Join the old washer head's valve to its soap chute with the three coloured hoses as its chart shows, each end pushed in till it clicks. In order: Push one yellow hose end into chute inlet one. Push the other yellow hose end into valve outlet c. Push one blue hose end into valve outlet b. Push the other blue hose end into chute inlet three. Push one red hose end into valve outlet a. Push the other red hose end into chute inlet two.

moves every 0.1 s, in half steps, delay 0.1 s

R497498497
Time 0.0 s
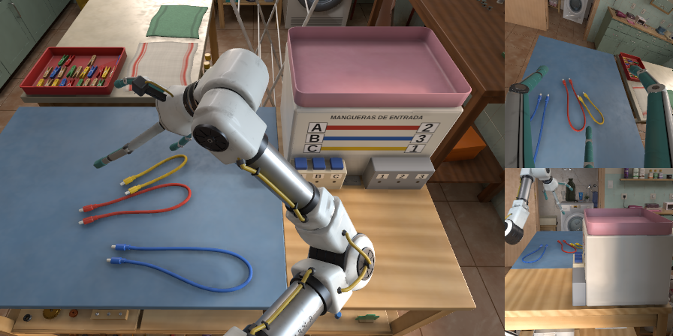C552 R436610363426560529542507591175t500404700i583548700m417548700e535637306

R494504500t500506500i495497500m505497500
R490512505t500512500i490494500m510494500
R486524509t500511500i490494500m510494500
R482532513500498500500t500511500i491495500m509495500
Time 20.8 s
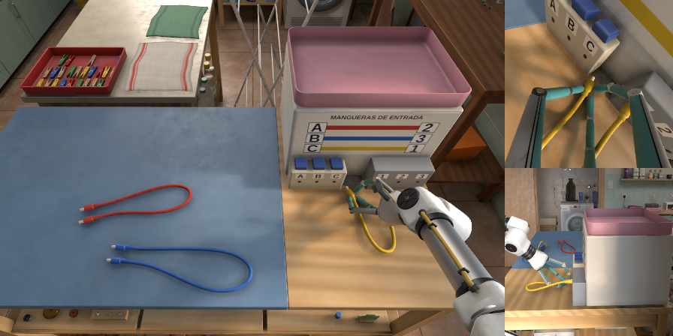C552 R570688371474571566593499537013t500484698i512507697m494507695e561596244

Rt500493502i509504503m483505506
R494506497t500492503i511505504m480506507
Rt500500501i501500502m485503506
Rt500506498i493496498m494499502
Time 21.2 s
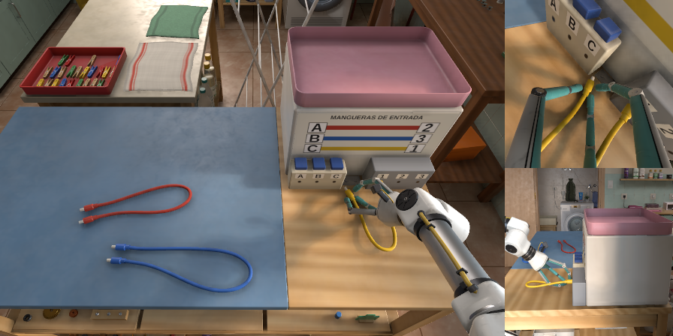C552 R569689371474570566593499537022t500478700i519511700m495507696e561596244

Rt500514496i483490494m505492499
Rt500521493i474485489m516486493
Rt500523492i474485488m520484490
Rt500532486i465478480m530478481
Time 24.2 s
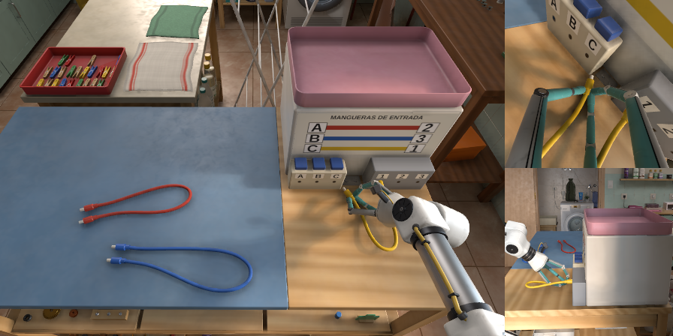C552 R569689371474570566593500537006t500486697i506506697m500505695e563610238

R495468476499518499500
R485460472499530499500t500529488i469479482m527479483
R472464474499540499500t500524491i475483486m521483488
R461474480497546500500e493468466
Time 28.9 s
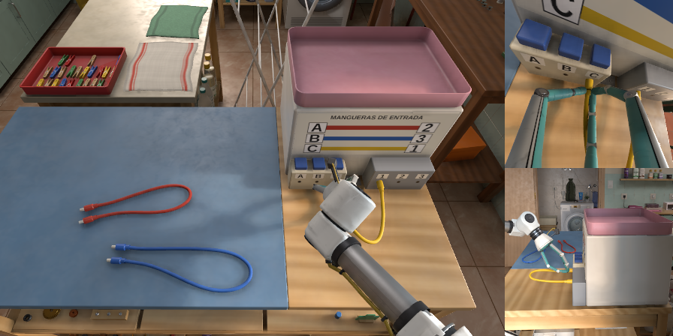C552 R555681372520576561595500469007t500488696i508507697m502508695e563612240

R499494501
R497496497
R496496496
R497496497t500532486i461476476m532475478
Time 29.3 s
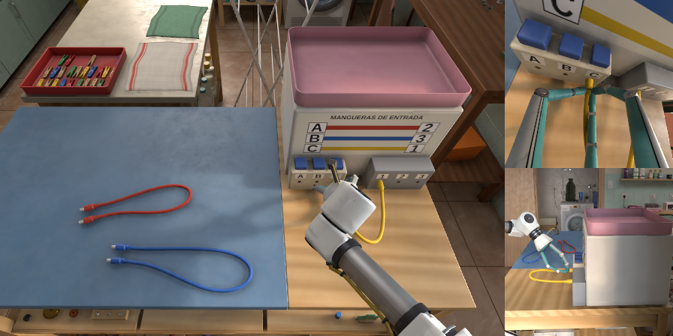C552 R555681372520576562595500469007t500488696i508506698m502507695e563612239

R497496500500500500500t500524491i471482484m521482487
R500496503t500507499i491493496m500494499
Rt500491503i509504501m482505504
R501496501t500494503i508503502m484504504
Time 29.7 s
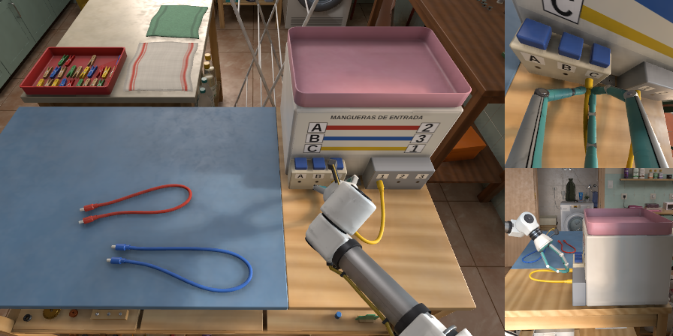C552 R555681372520576562595500469008t500487697i508506698m500508696e563612239

R501494501t500488502i513506502m481505503
R501492499t500494501i505502501m489500501
R498480487t500493500i506503500m487501501
R498466479t500497500m490501501
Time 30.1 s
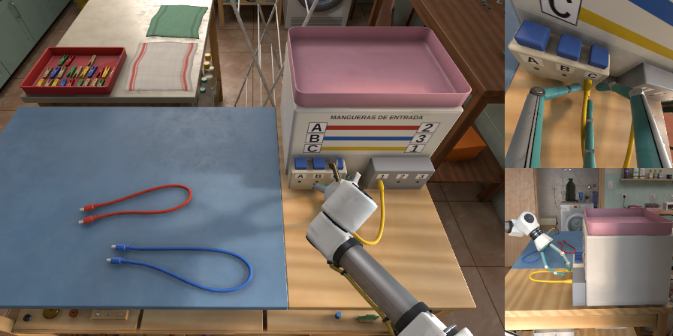C552 R556680372520576562595500469036t500475700i520511700m478512699e563612238

R496450466i503502500m492502500
R497440459t500501500
R496452466m501500500
Rm505500500
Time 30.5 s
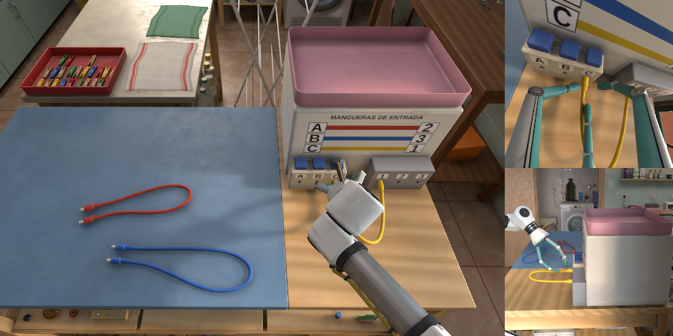C552 R556673367521576562595500469044t500474700i523513699m471514700e562611234

Rm506499500
hold
hold
hold
hold
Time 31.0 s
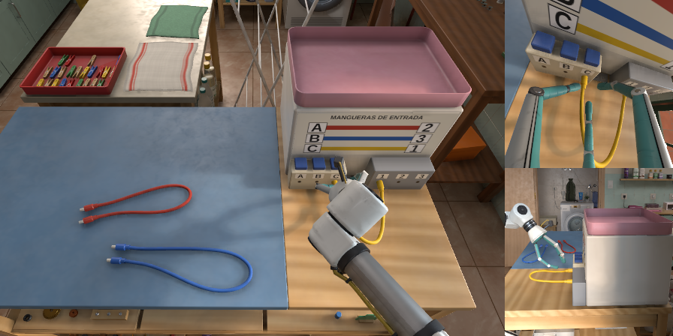C552 R556671366520576562595500469040t500474700i523513699m477513700e562610231

Re500490500
Re499478501
Re499470501
Re497466503
Re497464503
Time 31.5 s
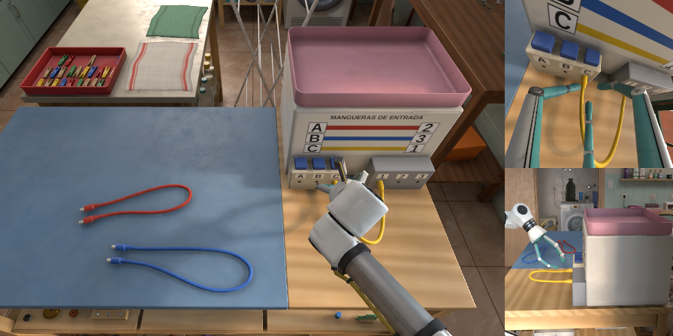C552 R556671366520576562595500469040t500474700i523513699m477513700e562606232

Re496462504
Re496462504
Re495462506
Re493458507
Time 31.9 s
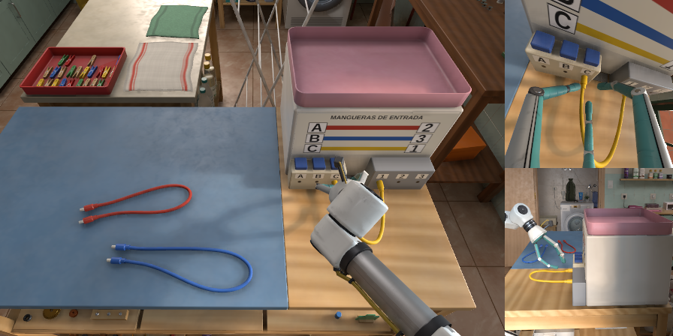C552 R556671366520576562595500469040t500474700i523513699m477513700e561599233

R493494499e495464506
R476484505e498478511
R454474508500498500500
R425464509500488500500
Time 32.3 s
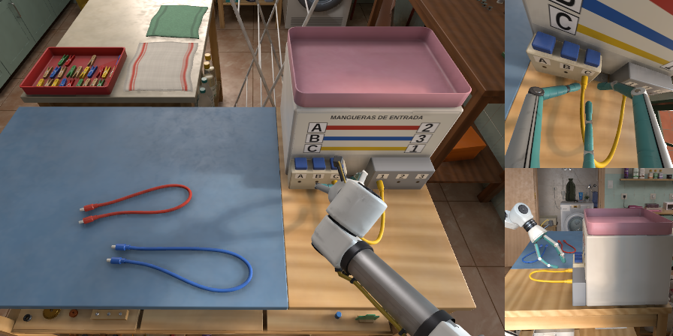C552 R554670366521576562595500469040t500474700i523513699m477513700e560595234

R404462506501478499500
R388464499503468500500
R379470491503462500500
R378476481501458501500
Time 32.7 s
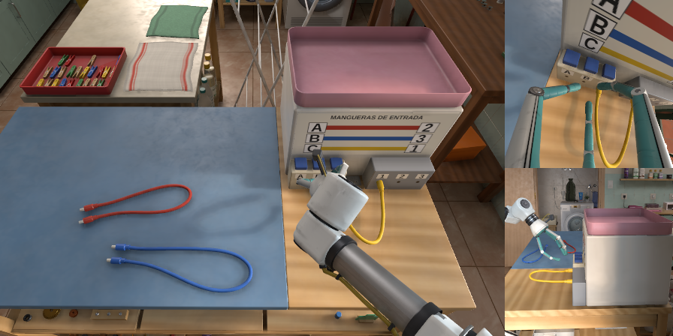C552 R538664368513575565598500481040t500474700i523513699m477513700e561595236

R380482475501454501500
R385488471501452501500
R394494472503454500500
R416498476503464500500
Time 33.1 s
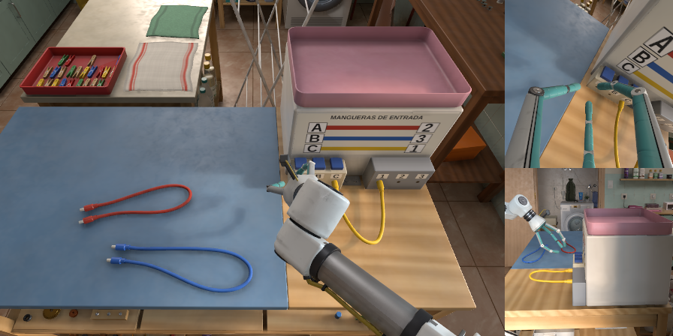C552 R519662365497575567600500504040t500474700i523513699m477513700e560594234

R440498482500472500500e494470495
R454498484500478500500e483438500
R464496488500482500500e468388505
R460496487501482501500e444350521
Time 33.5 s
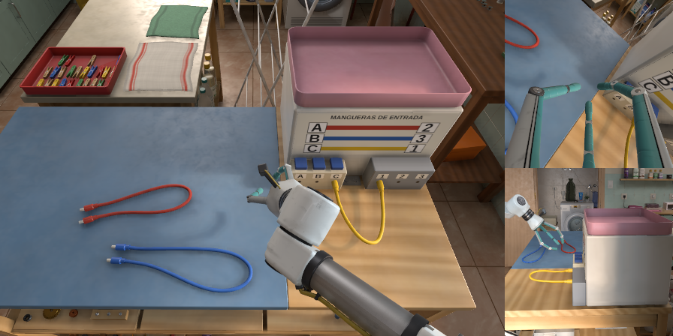C552 R507662361485574566597500522040t500474700i523513699m477513700e559590234

R442496483501474501500e426334540
R417500477501462501500e425354550
R403502472499454501500e436394550
R402502470500450503500e453432547
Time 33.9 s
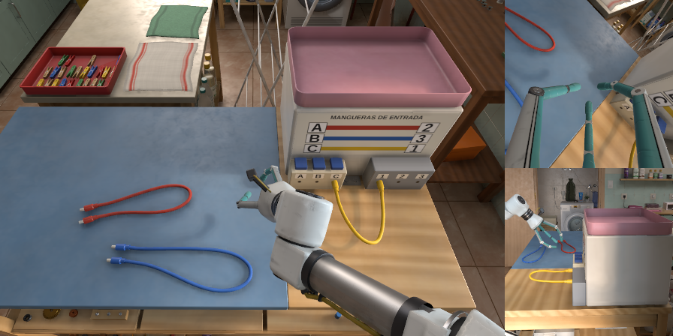C552 R498661359477573564594499535040t500474700i523513699m477513700e549565239

R404500470500452503500
R406498472501452501500
R404500473501452501500
R403498475503452503500
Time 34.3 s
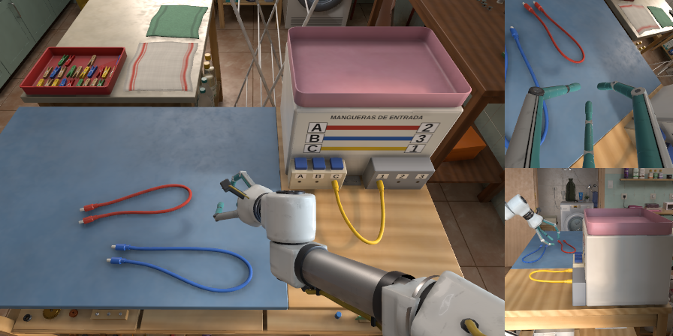C552 R478662353458573553578499563040t500474700i523513699m477513700e541553249

R403498475502452504500
R402498473500452503500
R397500475500452503500e475488570
R393502473501452501500
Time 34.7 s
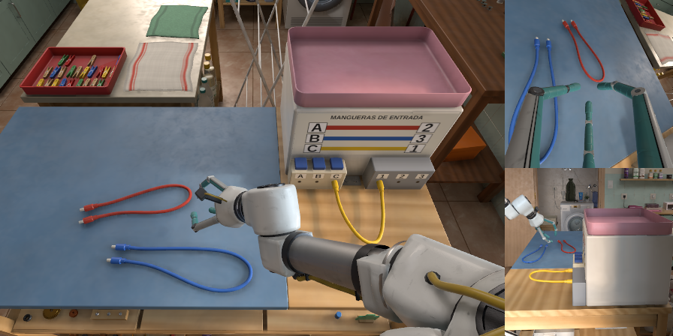C552 R463662349445572542560500580040t500474700i523513699m477513700e537551256

R390506474501454501500
R386510472500454503500
R382518471500454503500
R382526474502456504500
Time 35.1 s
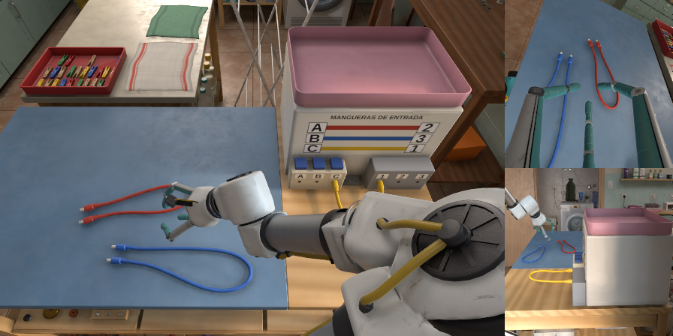C552 R444663343436572525536500593040t500474700i523513699m477513700e532550270

R389534475502460504500
R397540478500468503500
R413542481500476503500
R427540484501484501500
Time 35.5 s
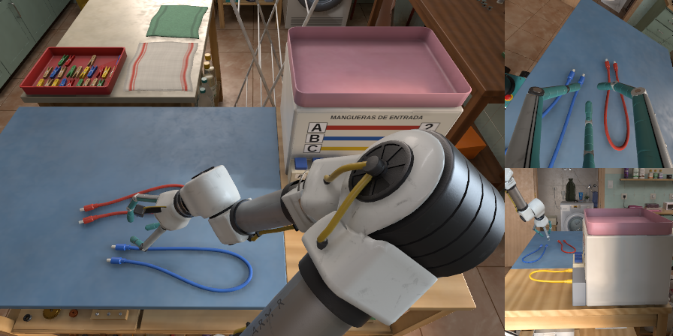C552 R423670338430571508511500599040t500474700i523513699m477513700e525557292

R453528489
hold
hold
hold
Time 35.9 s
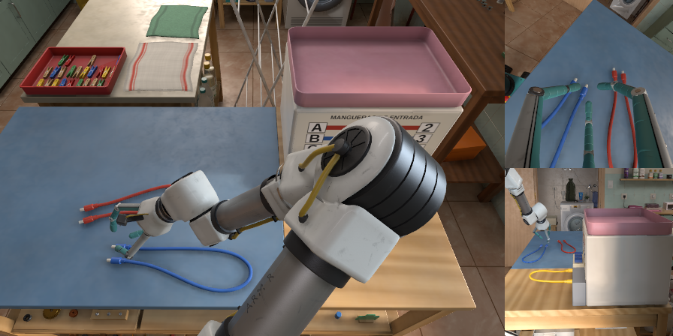C552 R415674336430571504506500600040t500474700i523513699m477513700e525562297

hold
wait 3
R499500499
hold
hold
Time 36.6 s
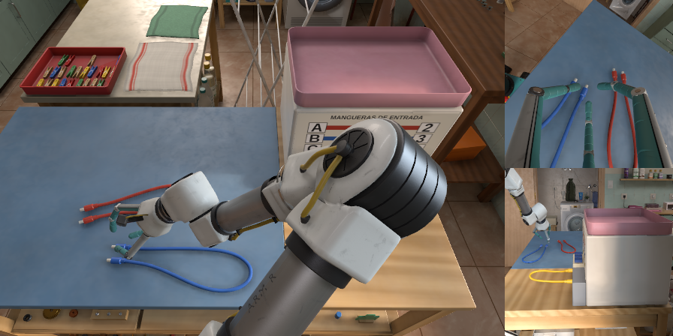C552 R415674336429571505506500600040t500474700i523513699m477513700e525562298

hold
R493514507
R488530519500498500500
R488546522
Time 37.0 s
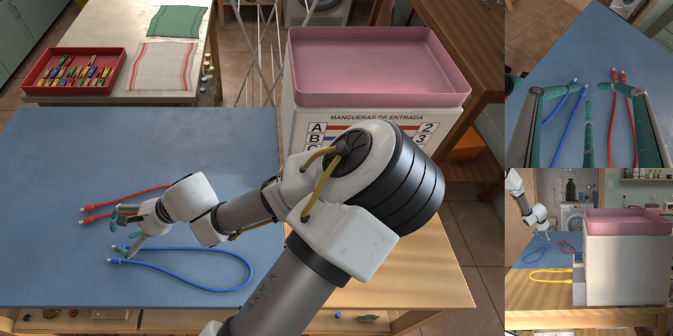C552 R415676337430571505506500600040t500474700i523513699m477513700e525563298

R491548516
R495540506
R497532500
R499528499500500500500
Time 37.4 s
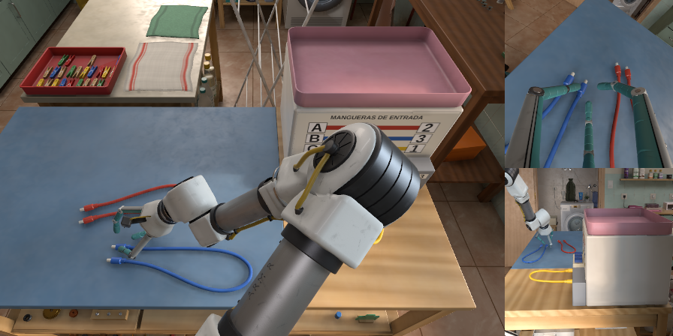C552 R413684340429571504505500600040t500474700i523513699m477513700e525572305

R499526499t500502500i498499500m502499500
R497524494t500505499i494497499m504497499
R495524490t500512496i486492495m509492497
R495520487t500513496i485491495m507492497
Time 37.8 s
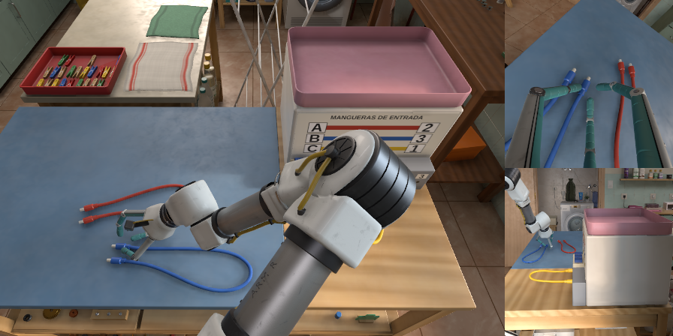C552 R414687340429571504505500600026t500478699i518511699m489511696e526575306

R497514486t500511498i488493497m505493499
R497506486t500509499i490494498m503494500
Rt500509498i489493497m504493499
Rt500512496i486490495m506491497
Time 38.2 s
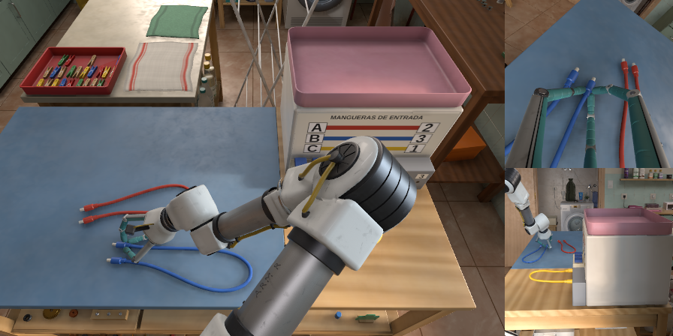C552 R414689338429571504505500600010t500486698i510508697m498507695e528578307

Rt500514496i485489495m507490497
Rt500515495i484488493m509489496
Rt500516495i483486492m510488495
Rt500517494i482485491m512487494
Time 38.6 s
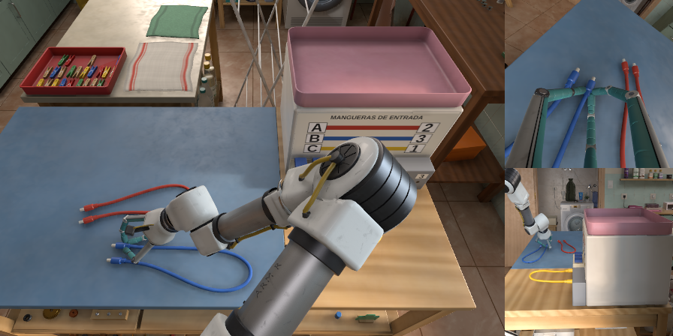C552 R413689338429571504505500600008t500487697i508509697m499507695e528579307

R497504494t500518494i480485491m513486494
Rt500519493i479484490m514485493
Rt500521493i478483489m515485492
Rt500522492i477482488m517484491
Rt500523491i476481487m518483490
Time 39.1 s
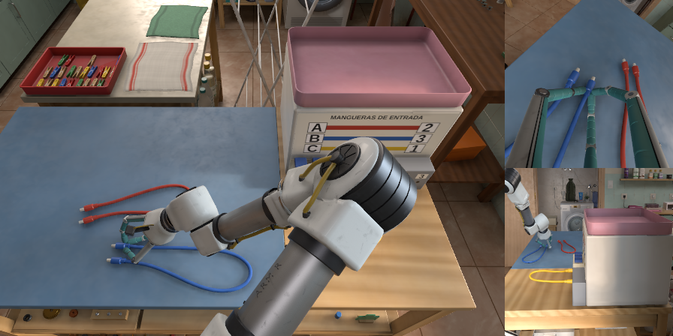C552 R413689338429570504505500600008t500488698i507509697m499507695e528579307

Rt500524491i474481486m519482489
Rt500525490i473480485m520482488
Ri472479484m521481487
Rt500527489i471478483m523480486
hold
Rt500529488i469477482m525479485
R498500496t500530487i468476481m526478484
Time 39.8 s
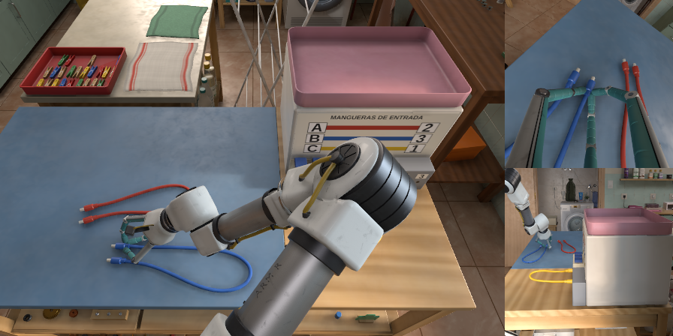C552 R413689338429570504505500600007t500488697i507509697m500507695e528579307

R507484498t500531487i466476480m527478483
R518464501t500532486i466475479m528477482
R534436502500508500500t500530487i469477481m526479484
R550418503500516500500t500524491i475481486m520482489
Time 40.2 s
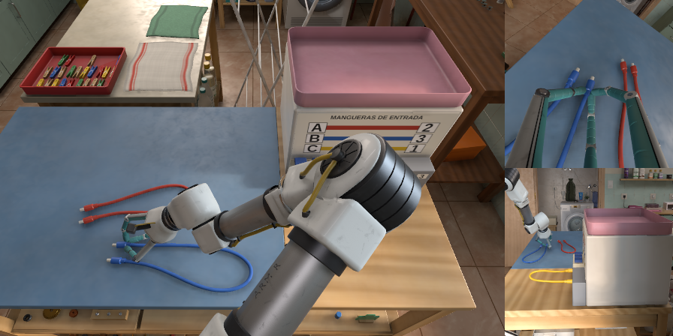C552 R416685338429571504506500600007t500488697i506508697m499507695e528572303

R571412504500526500500
R589418507500532500500e536428380
R605432508500536500500t500525490m520482488e540444373
R613446508500540500500t500529488i470479483m524480485e540458373
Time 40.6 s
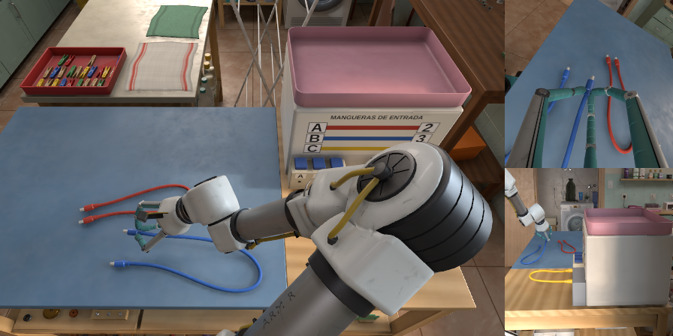C552 R428672340430570514520500598007t500487698i506508697m499507695e532562289

R619464508499542499500t500532486i466476479m528477482e539472377
R620476506499546499500t500535483i462474475m532475478e538488381
R620488506499546499500e539504388
R618494506499546499500t500535484e538516393
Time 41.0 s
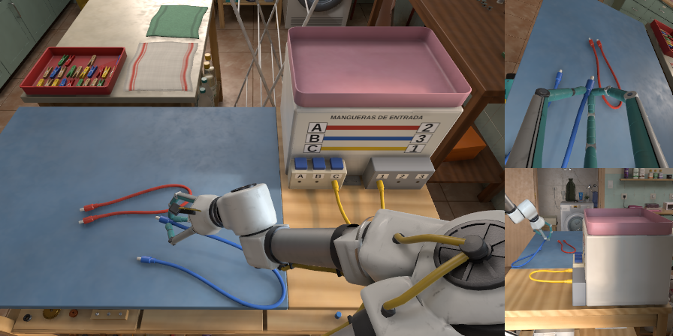C552 R449666343436570531544500590006t500488697i506508697m500507695e539557268

R613498505500546497500e534522400
R611498505500546497500
R608498505501546499500
R608498505500546500500t500531486i466476479m528477482
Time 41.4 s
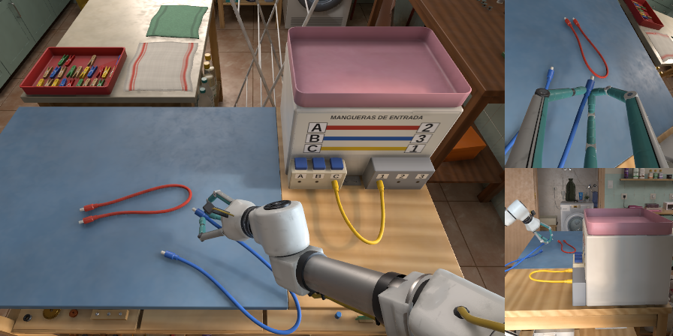C552 R472666346449570549569500572006t500488697i506508697m500507695e546561246

R608498505500548500500t500535484i462474475m532475478
R609498507499548499500
R611500508499548499500
R612500509500546497500
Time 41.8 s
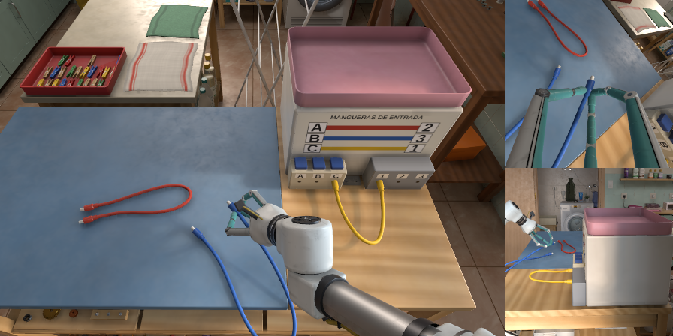C552 R492666348464570561586501550006t500488697i506508697m500507695e548565233

R615504509500546497500
R615506509500546497500
R618514509500546500500
R619520511500546500500
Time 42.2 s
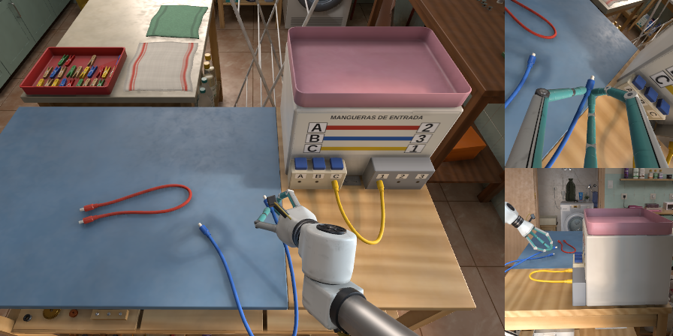C552 R513668351481570569597501526006t500488697i506508697m500507695e550570225

R618532512500542500500e530576474
R608542514500538497500e534586485
R594546523500532497500e537594499
R577546532500528497500e533586517
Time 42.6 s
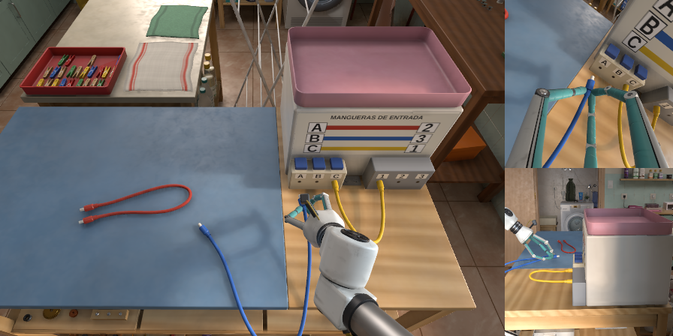C552 R532673353496570571600501505006t500488697i506508697m500507695e554579222

R555538544500520500500e529576530
R535528550t500531486i466476479m528477481e524566539
R518516550t500524491i474481486m520482488
R507508542500502497500i475481486
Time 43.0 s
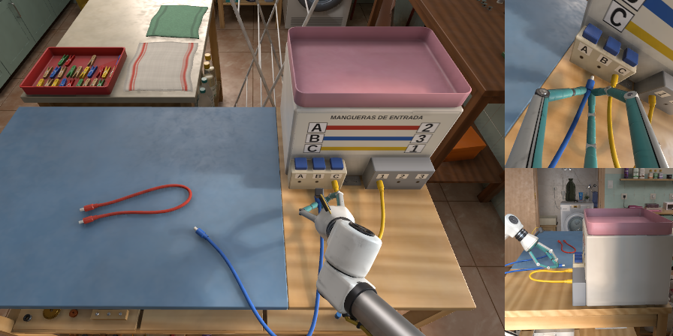C552 R542680361503570571600501495007t500488697i506508697m500507695e559593226

R501502525
R498498511
hold
hold
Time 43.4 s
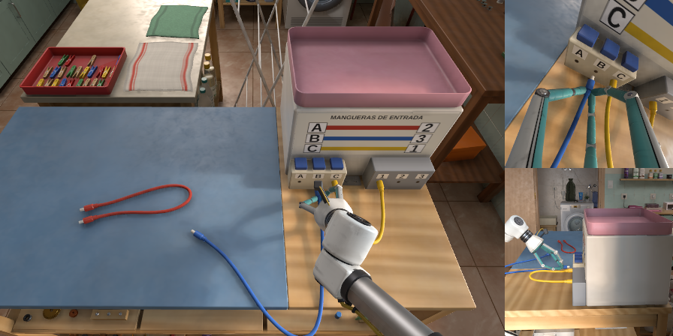C552 R543681365504570571600500494007t500488698i506508697m499507695e560597231

hold
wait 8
R499496507497506500500
R498496514496510502500
R496496519493510502500
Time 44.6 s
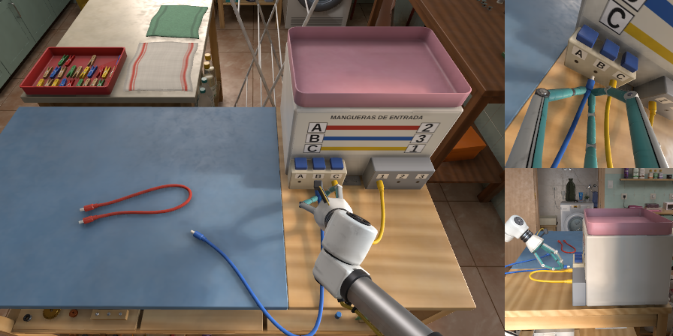C552 R543681366505571571600500493007t500488698i506508697m499507695e561597231

R496496516m520482488
R498496511497504500500
R499496510
R498496511
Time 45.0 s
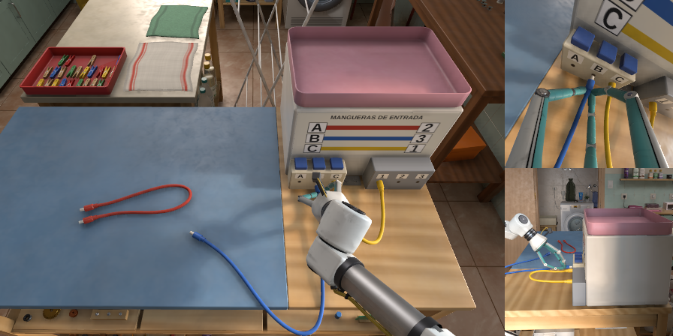C552 R543681369508573568599500488007t500488698i506508697m499507695e561599236

R498496511
R497496509
R499496504t500527489i472479484m522481486
Rt500530487i468477481m526478483
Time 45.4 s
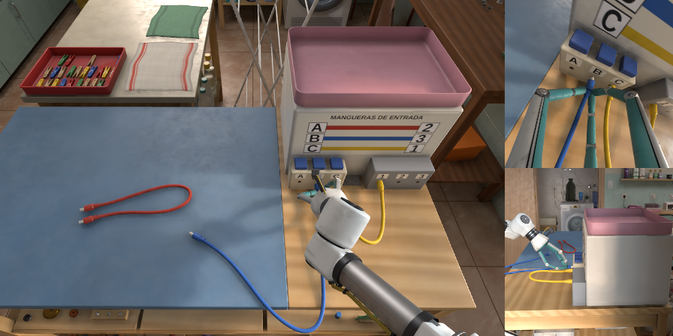C552 R543681370508573568599501488007t500488698i506508697m499507695e562600237

Rt500533485i465475478m530476480
Rt500535484i463474476m532475478
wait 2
R497496506
R499494510
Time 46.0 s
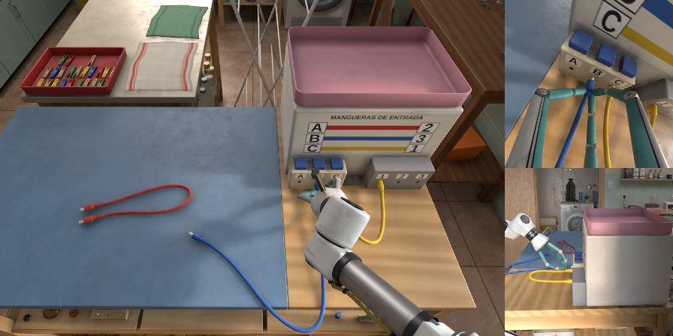C552 R543681370508573568599500488006t500488697i506508697m499507695e562600237

R499494513
R499494513
R499494513
R499494513
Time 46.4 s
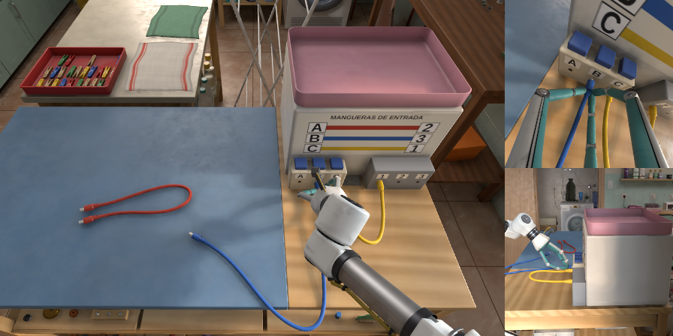C552 R543681371508573568599500488006t500488697i505508697m499507695e562601238

R499494516
R499494518
R501494520
R501494523
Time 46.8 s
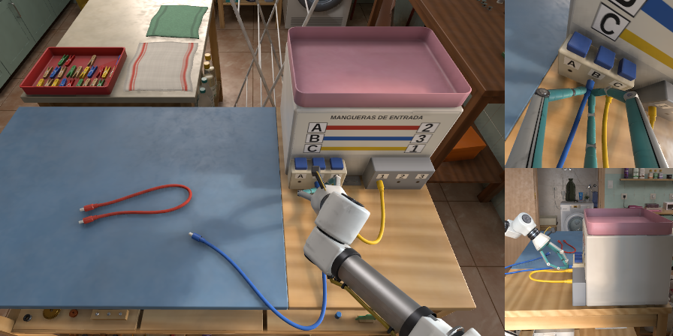C552 R543680372508573568599500488006t500488697i505508697m499507695e562601239

R502494524
R501494523
hold
hold
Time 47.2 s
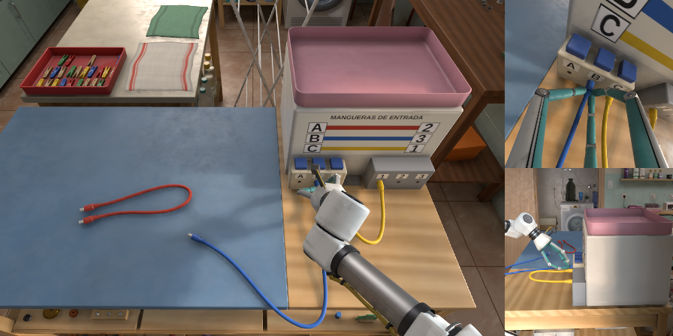C552 R543681373508574567599501488006t500488697i505508697m499507695e562602240

R500494514
R500494508
R499496501
R498496496
R498496496
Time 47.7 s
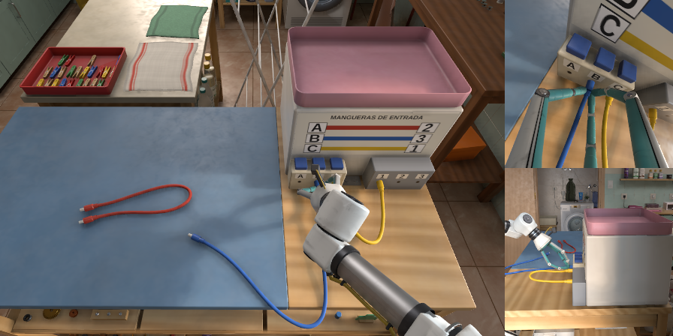C552 R543681373508573568599500488006t500488697i505508697m499507695e562602239

Ri464474476m532476478
R499496499t500525490i474480485m522481487
R500496503t500508498i494491496m502493498
R503496503t500491502i512502502m484503504
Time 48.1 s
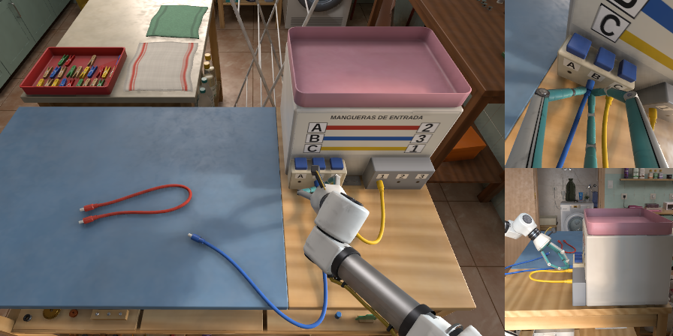C552 R543681373508573568599500488007t500487698i506508697m498507696e562601239

Rt500494502i510501502
R501496501t500489502i514504502m479505504
R500492497t500494501i505502501m493502501
R498480487t500493500i506504500m495503500
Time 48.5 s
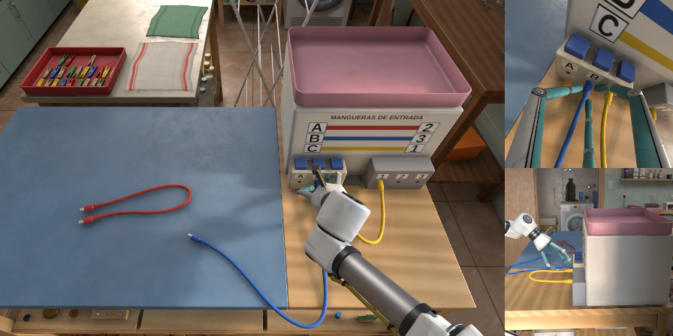C552 R543681373508573568599500488032t500477700i518510699m479511700e562601239

R498466479t500497500
R496450466t500499500i503502500
R496442461
R496452466
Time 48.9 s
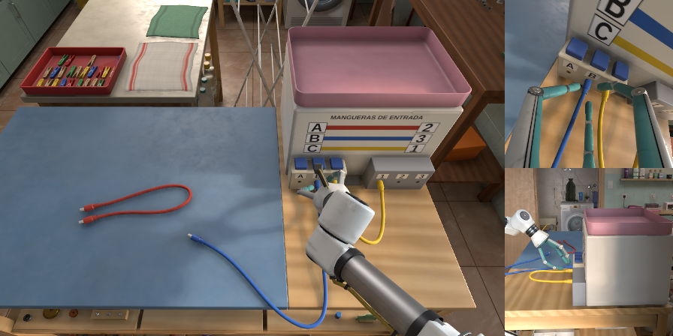C552 R544675370508573568599500488040t500473700i522513699m477513700e561598236

hold
hold
hold
hold
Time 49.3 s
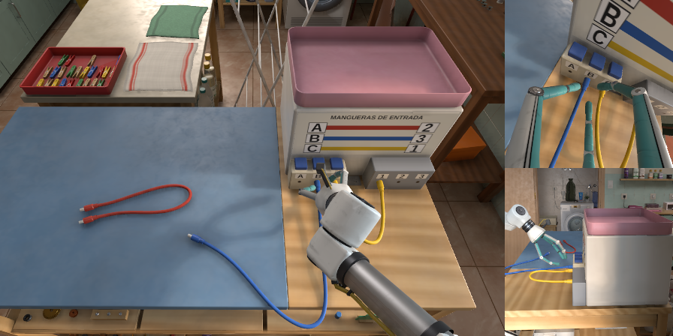C552 R543671367508573568599500488040t500473700i522513699m477513700e560594231

hold
hold
hold
R481484488
R461472477500498500500
